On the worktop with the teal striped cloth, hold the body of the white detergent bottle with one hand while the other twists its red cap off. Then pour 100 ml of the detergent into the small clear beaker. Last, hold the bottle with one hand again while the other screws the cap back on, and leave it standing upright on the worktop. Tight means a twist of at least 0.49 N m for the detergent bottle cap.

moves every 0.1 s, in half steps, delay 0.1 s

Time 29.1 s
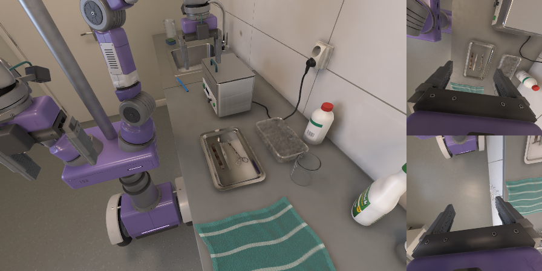C544 R429567304500600500597500525094e378543347 L493566400500600500597500526094e423526416

hold
L502502501502496499500
L507506504502490501500
L515514508505480503500
L522520512509468504500
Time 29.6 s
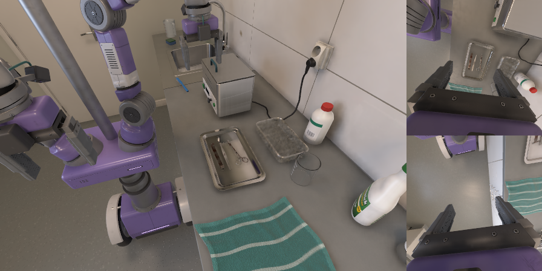C544 R429567304500600500597500525094e378543347 L495568401499600502594501534094e424526415

L527526513514458506500
L531530514515450508500
L530532512513448511500
L526532509513446511500
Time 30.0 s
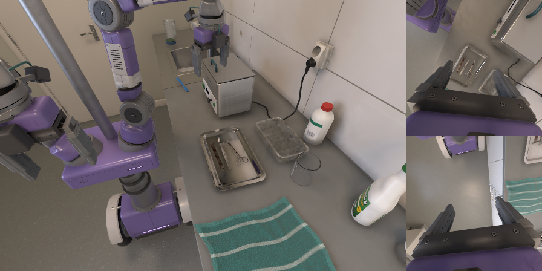C544 R429567304500600500597500525094e378543347 L500573404491599510579501561094e431526412

L521530507512446513500
L519528501510446514500
L518530497510446514500
L517530493509446516500
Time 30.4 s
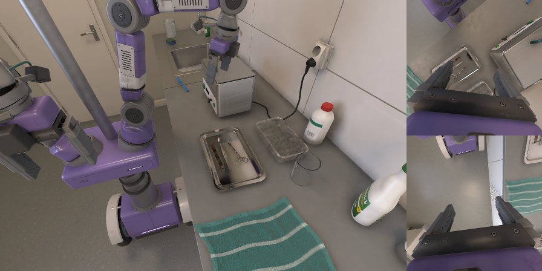C544 R429567304500600500597500525094e378543347 L506581404474596512543500590094e447528410

L515528486505446517500
L515526481503448518500
L516526477500448516500
L517524472500446516500
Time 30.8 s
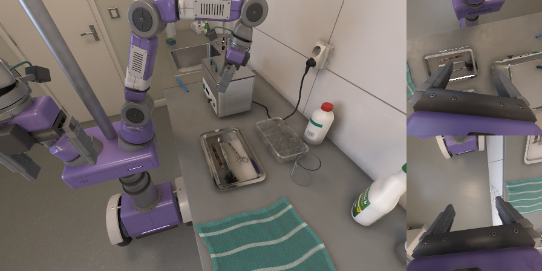C544 R429567304500600500597500525094e378543347 L509587400458591501503501600094e459533410

L520524469499446517500
L522524467495446518500
L525524462492446517500
L528522461492446517500
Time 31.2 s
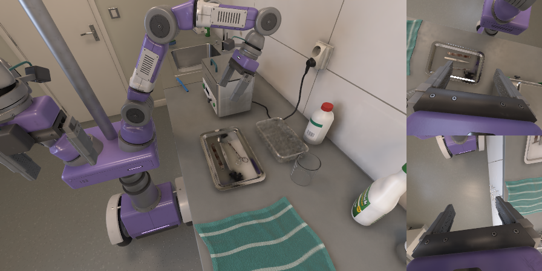C544 R429567304500600500597500525094e378543347 L513591394451585482467501594094e467537410

L534520459492446515500
L538520458489446513500
L540520458487446514500
L544520458487446512500
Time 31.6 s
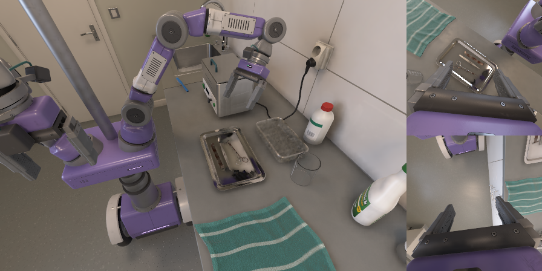C544 R429567304500600500597500525094e378543347 L522596383455576453428500569094e474542412

L549518461486446510500
L552518465484446509500e506506513
L557518467483446507500e502504514
L561516473483446505500
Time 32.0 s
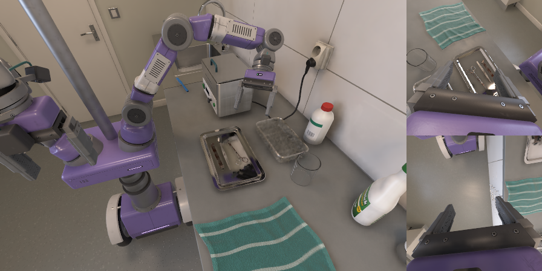C544 R429567304500600500597500525094e378543347 L532600376472567432408500538094e476544413

L562516476482446503500
L565516482482446501500
L568516489483446499500
L568516498482446497500
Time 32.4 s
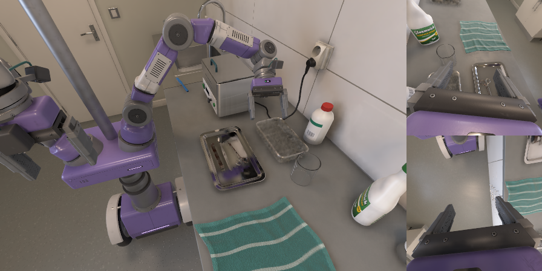C544 R429567304500600500597500525094e378543347 L549604371506555417400500493094e476544415

L567514502482446495500
L567512508483446492500
L564512515485446490500
L563512524485446490500
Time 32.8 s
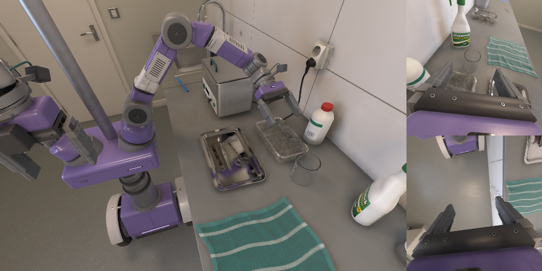C544 R429567304500600500597500525094e379543347 L564607373543543420412500453094e475543415

L559512531486446487500
L554512537488446487500
L550512544487446485500
L545512550489446484500
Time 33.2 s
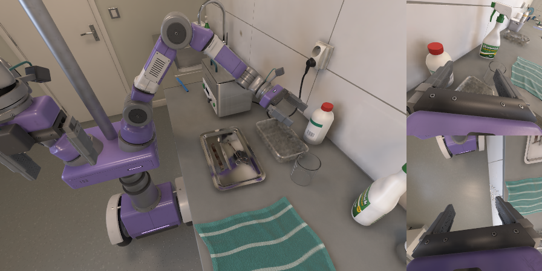C544 R429567304500600500597500525094e379543347 L576610382576529441439500421094e475543415

L539512549492450486500
L529510546494456487500
L521508538495464489500
L514502527496476493500
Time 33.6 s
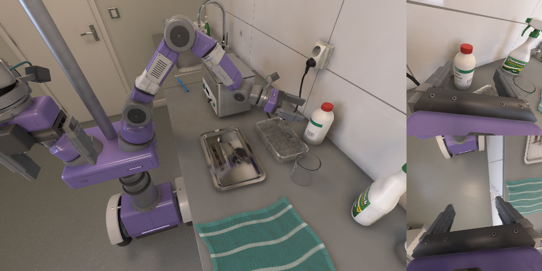C544 R429567304500600500597500525094e378543347 L582612391592520466465500406094e477545414

L509502516499486496500
hold
L500500500
hold
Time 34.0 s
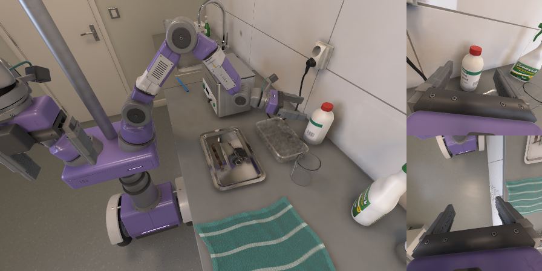C544 R429567304500600500597500525094e378543347 L584613393595518474474500403094e479546413

L500498500500500500496
L508506498
L520518497500500500492
L537534492
L551546490
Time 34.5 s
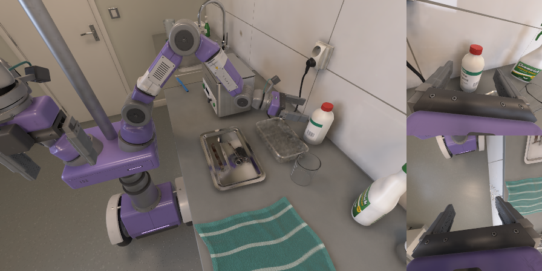C544 R429567304500600500597500525094e378543347 L587615393595518474474500403088e481548413

L558546486e549556503
L558536486
L554524487
L550516486
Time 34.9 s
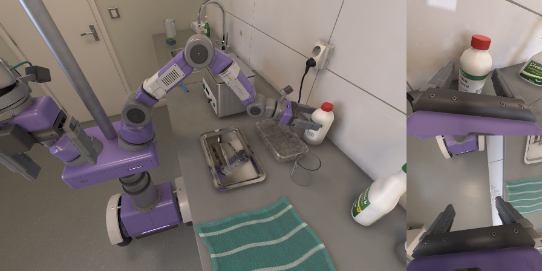C544 R429567304500600500597500525094e378543347 L600625390595518474474500403086e491559413

L540510489
L527506492
L515502496
hold
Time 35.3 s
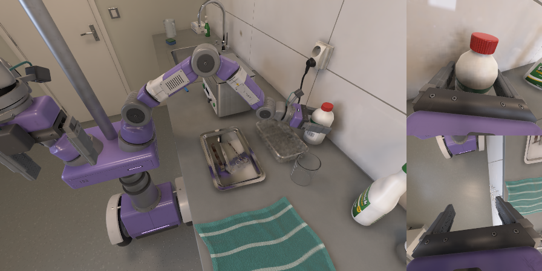C544 R429567304500600500597500525094e378543347 L608627387595518474474500403086e496567411

hold
L501500502500500500491
hold
hold
hold
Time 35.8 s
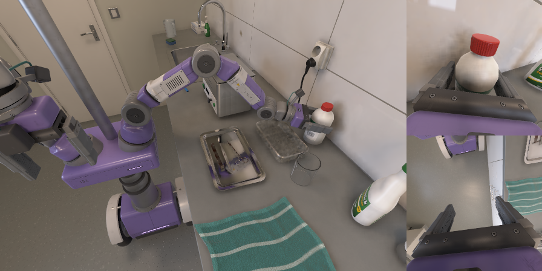C544 R429567304500600500597500525094e378543347 L608627388595518474474500403086e496567411

hold
L498500501500500500491
hold
L500500500500500500491
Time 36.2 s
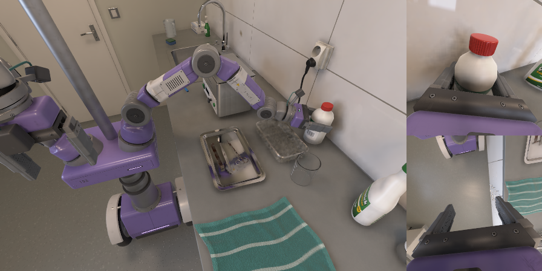C544 R429567304500600500597500525094e378543347 L608626388595517474474500403073e496567411

hold
L500500500500500500491
hold
hold
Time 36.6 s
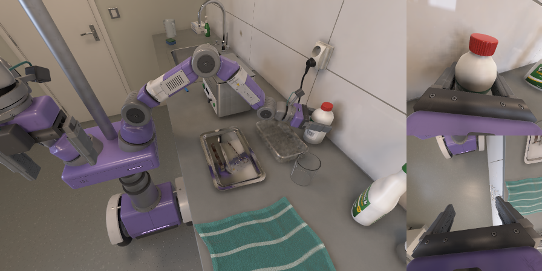C544 R429567304500600500597500525094e378543347 L608626388595517474474500403072e496567411

R504502505500504500500 L500492500
R507502510500508500500 L500482500
R510502520500512500500 L500464500
R514506527500516500500 L499448498
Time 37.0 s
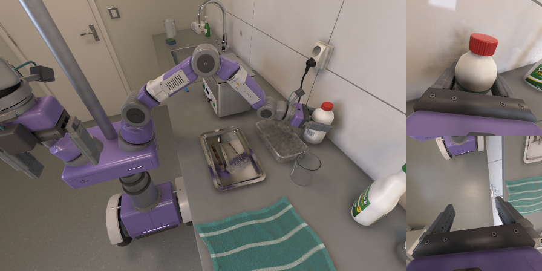C544 R430568306500600500598500521094e378542349 L608625388595518474474500403071e495565411

R517508532500522500500 L495432497499502498500
R521508538500524500500 L490424493500506500500
R522508540500526500500 L474426482500512500500
R522508540500526500477 L456432469499522498500
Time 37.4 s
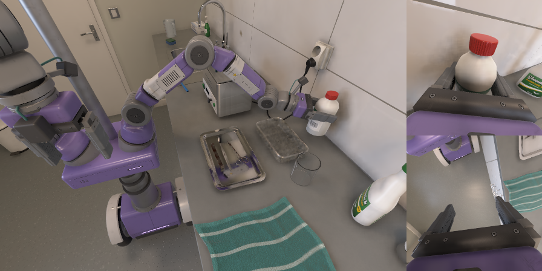C544 R434569312500600500600500507094e378540353 L607612387594518472472500404071e491559411

R522508540499526498500 L436444456499532498500
R524508541499526498462 L418456444500542500500
R522508542500526500500 L402464438500546500500
R522510540500526500500 L395470438500548500500
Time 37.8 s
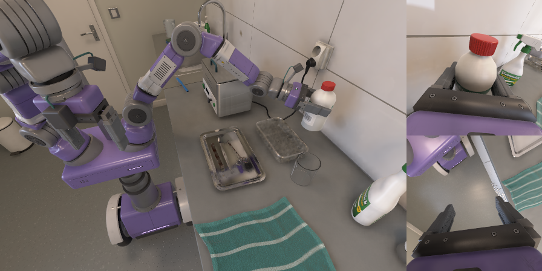C544 R440571322500600500599500484088e380538360 L591599376584517448447500415071e478546414

R523510539500524500500 L390478442500550500500
R523508539500524500500 L387484446500548500500
R523508539500526500500 L385490451500548500500
R522510540500526500500 L381494454500548500500
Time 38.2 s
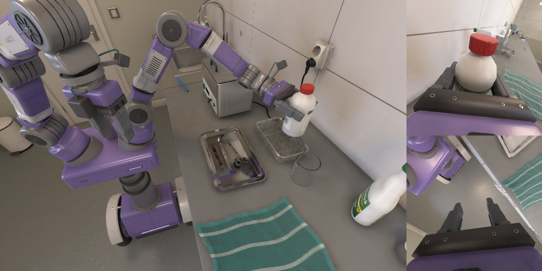C544 R445573331500600500594500465056e382538364 L566594364560518422421500439071e470539414

R522510542500526500500 L381502461499548498500
R524508541500526500500 L380508465499548498500
R524508541502526499500 L378516472500548500500
R523510539501526498500 L377522476500546500500
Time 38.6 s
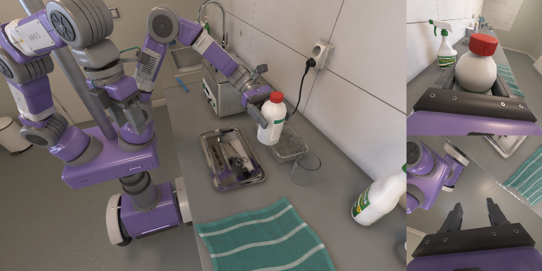C544 R449575339499600500586500449056e384539368 L543595356533518407406500466071e466537413

R521510538499526498500 L378528480498546501500
R522508542500524500500 L380532486498546501500
R524508541500524500500 L381538492500544500500
R523510539500526500500 L382542496500544500500
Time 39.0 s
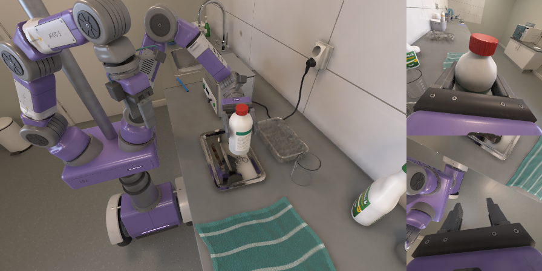C544 R455577349500600500573500431056e388540373 L514602352496518402400500504071e465536412

R523508539500526500500 L384544499498544501500e519514509
R523508539500526500500 L387548505498544501500
R521508538500522500500 L401544509500540500500
R517508531500518500500 L415536507500534500500
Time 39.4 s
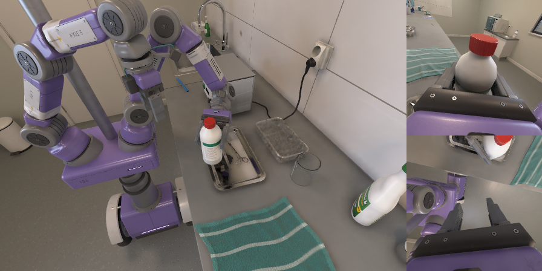C544 R461579358500600500557500418056e392543378 L489612352465518408407500536071e470539414

R512504520500514500500 L439528505500524500500
R508502512500508500500 L462518504500514500500
R504502507500504500500 L482508503500508500500
L494500502
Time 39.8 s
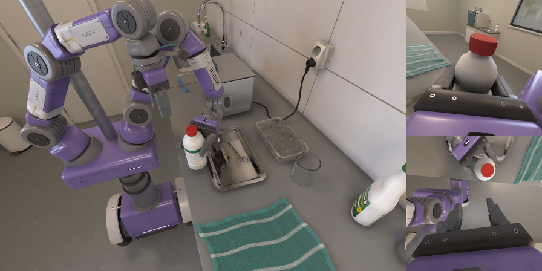C544 R463580362500600500550500413056e394545379 L477618353451518415413500550071e472541414

hold
hold
R513512496
R529526494
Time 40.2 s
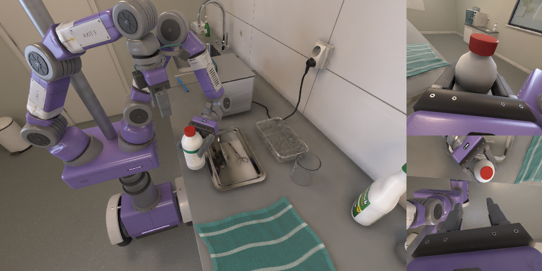C544 R463581362500600500549500413056e395546379 L477618353450518415414500551071e472541414

R545542491
R557550490501500498500
R557554490
R549552490
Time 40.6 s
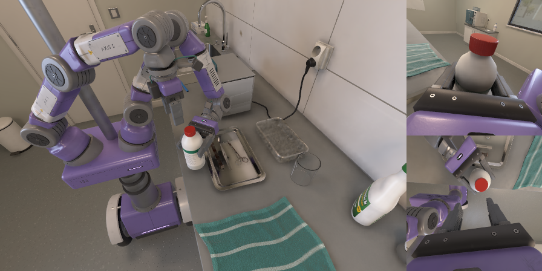C544 R474590360501600500549500413056e406558374 L477618353450518415414500550071e472541414

R534548495
R516544498
R504534501
R500524500
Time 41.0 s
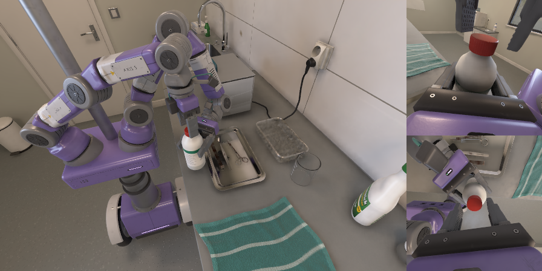C544 R480601359500600500549500413056e409563374 L477618353450518415414500550071e472541414

R500514500
hold
hold
R498498501500500500460
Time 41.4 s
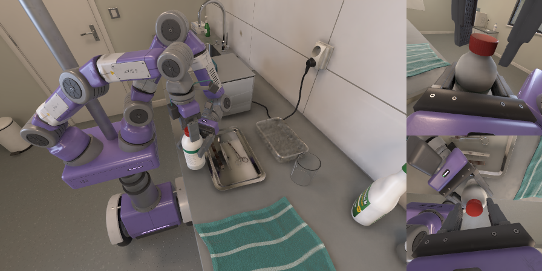C544 R480603359501600500549500413056e408561375 L477618353450518415414500550071e472541414

R500500500500500500460
R500500500500500500460
hold
R500500500500500500460
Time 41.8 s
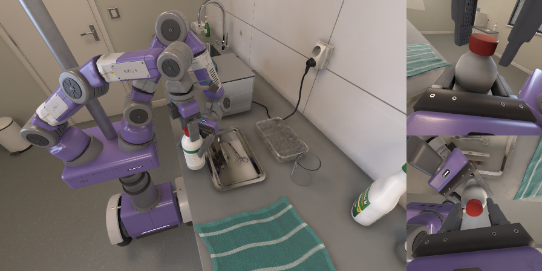C544 R480603359501600500549500413043e408561375 L477618353450518415414500550071e472541414

R500500500500500500464
hold
hold
hold
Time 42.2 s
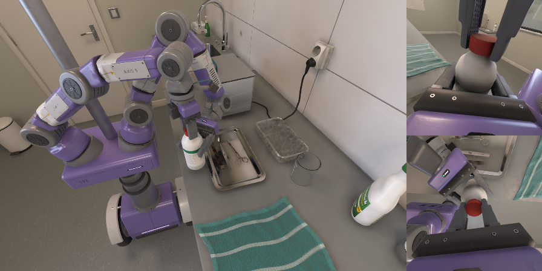C544 R480603359501600500549500413033e409562375 L477618353450518415414500550071e472541414

hold
R500500500500490500500
R500500500500480500500
R498500501500470500500
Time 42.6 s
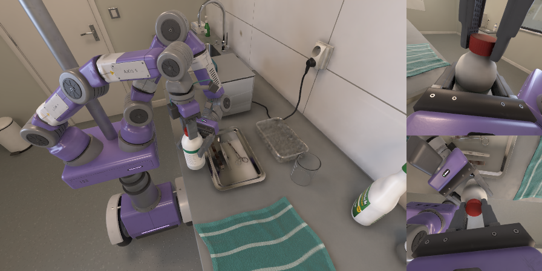C544 R480603359501600500552500415033e409562374 L477618353452518414413500549071e472541414

R498500501500460500500 L498498501498508501500
R500500500500444500500
R500500500500428500500
R498500501500414500500 L498498501501506502500
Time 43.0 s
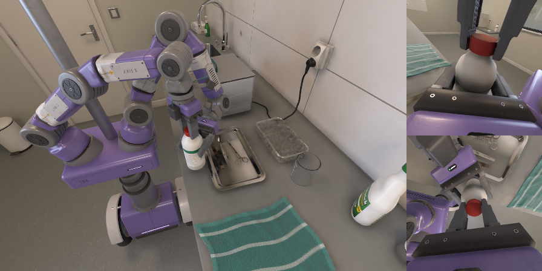C544 R480603359501600500572499431033e408561374 L477618353452518414413501549071e472541414

R498498501500404500500
R498498501500402500500
R498500501500404500500
R498500501500404500500
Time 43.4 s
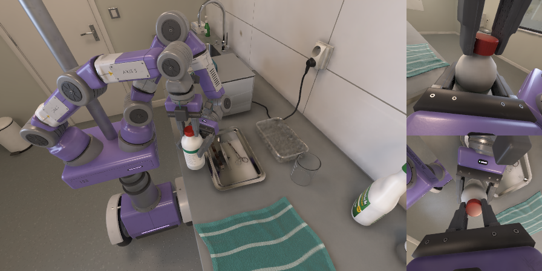C544 R480603359501600500600499493033e408561373 L477618353449518416414500551071e473541414

R498498501500402500500
R498498501500402500500
R498500501500404500500
R498500501498404501500
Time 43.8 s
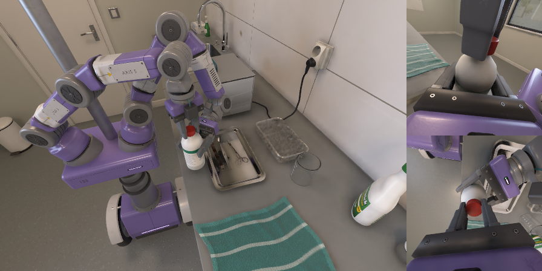C544 R480603359501600501572499569033e408561370 L477618353449518416414500552072e472541414

R498498501498404501500
R498498501500404500500
R498498499500402500500
R498498499498402501500
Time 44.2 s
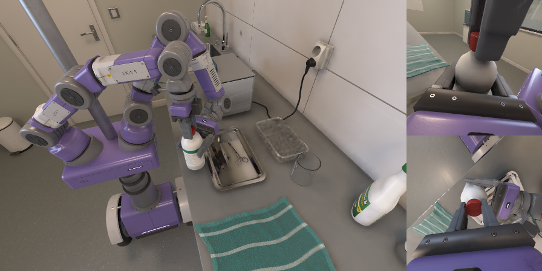C544 R480603359501600501506499600033e408561369 L477618353449518416414500551072e472541414

R498498499498404501500
R498500501498404501500 L502500501
R498498499498404501500
R498498499500404500500
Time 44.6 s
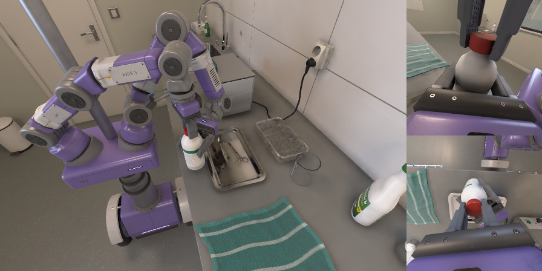C544 R480602359501600501445500583033e408562368 L477618353449518416414500551072e473541414

R498498499500404500500
R498498499498402501500
R498498499498404499500
R499498498499418498500
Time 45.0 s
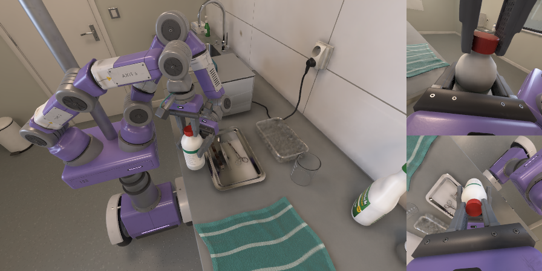C544 R480602359500600501401500515033e408562367 L477618353449518416414500551071e473541414

R499498498500434500500
R499498498500462500500
hold
hold
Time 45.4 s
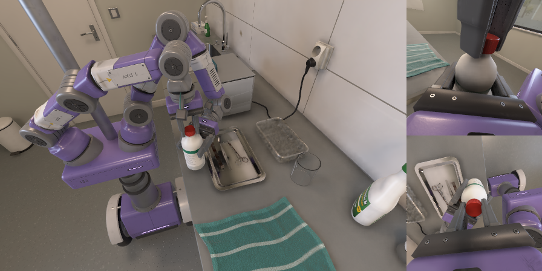C544 R480602359500600501403501475033e408563366 L477618353450518416414500551071e472541414

R500498500500476500500
R501498502500454500500
R501498502499446498500
R498498501499444498500
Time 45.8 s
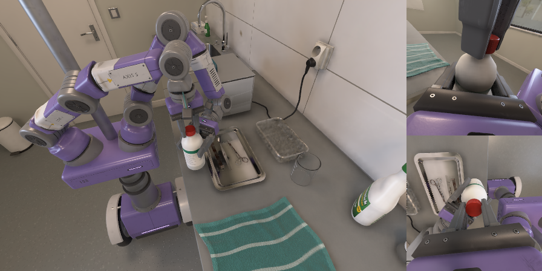C544 R480602359500600501411500453033e408563366 L477618353450518415414500551071e473541414

R498496501501444498500
R500498500500444500500
R500498500500444500500 L500498500500498500500
R501496502500450500500
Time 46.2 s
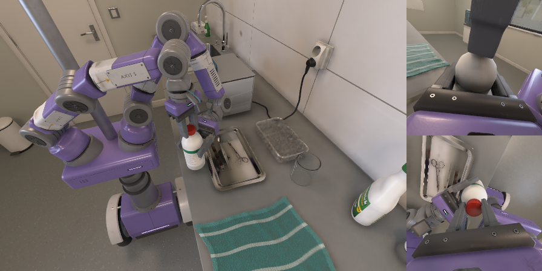C544 R480602359501600501435501424033e408563365 L477618353450518415414500551071e473541414

R500490500500472500500
R500490500500490500500
hold
hold
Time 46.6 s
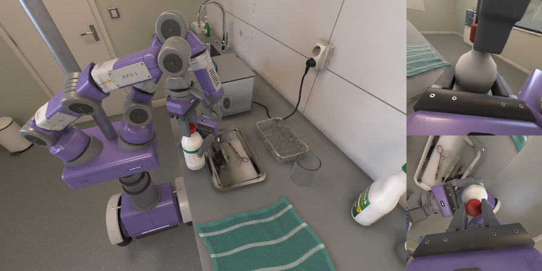C544 R480600359501600501455502411033e409565366 L477618353450518415414500550071e472541414

hold
R496498501 L496508501
R490494503 L492516502
R480480503 L480516503
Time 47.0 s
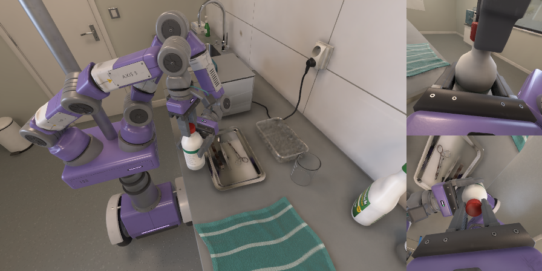C544 R480600359500600501455501411033e408563365 L476619353450517415414500550071e474542414

R470466504 L468512505
R464460506 L464506506
R468462505 L467502507
R482476503 L481500505
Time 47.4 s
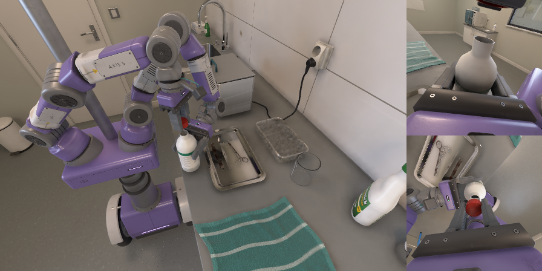C544 R473593360501600501455501411033e400554363 L470621354450517415414500550071e473541414

R494492502
hold
hold
R492498502500510500500e489486505 L512492497500498500500
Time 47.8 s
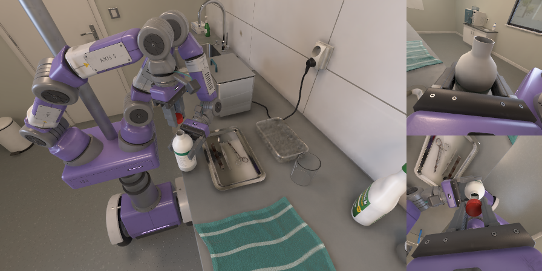C544 R472591361501600501455501411033e400553363 L468622355450518415414500550071e472541414

R484494502500520500500 L528484496500496500500
R478490502500532500500 L548474495500492500500
R472490504500540500500 L568464491500488500500
R468488505500542500500 L589456490500484500500
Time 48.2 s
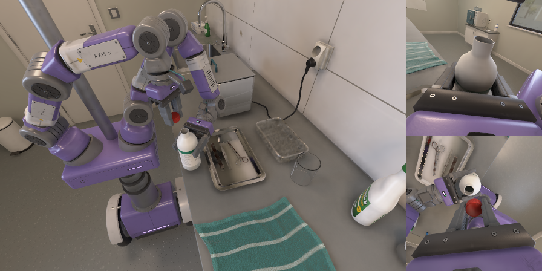C544 R469589361501600501443501418033e396549364 L474618354453518413412500548071e471540414

R468486505501542502500 L601448490498478501500
R469486507501544502500 L606446493498472499500
R469488507501544502500 L609448494499470498500
R469488507501542502500 L612452498500468500500
